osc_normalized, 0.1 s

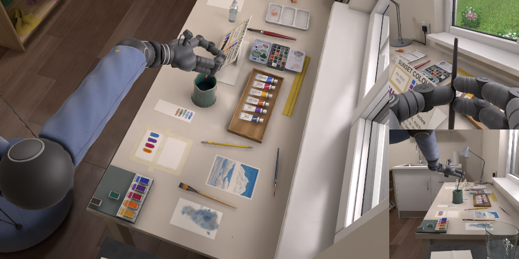R 930 186 965, 85 39 -34, 42 -91 -1, 0, tips 0 -12 158, 15 8 161, -15 9 161. Base. Camera 864 -619 1823, 0 52 -85, 100 6 4

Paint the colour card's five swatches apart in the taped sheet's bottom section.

[-0.006, -0.004, -0.116, 0.000, 0.000, 0.000, 1.00, 0.000, 0.000, 0.000, 0.000, 0.000, 0.000, 0.000, 0.000, 0.000, 0.000, 0.000, 0.000]
